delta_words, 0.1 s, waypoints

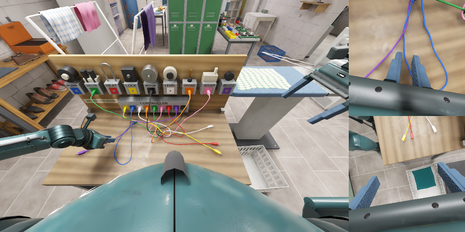R 403 261 272, -43 90 -3, -1 2 100, 110. L -317 509 294, 24 86 45, 89 -1 -46, 19. Base. Head 0 49. Camera 577, 0 75 66, 100 0 0

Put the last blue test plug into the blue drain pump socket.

R up 1 L right 1 down 11 ccw 1 B500500500 E502498
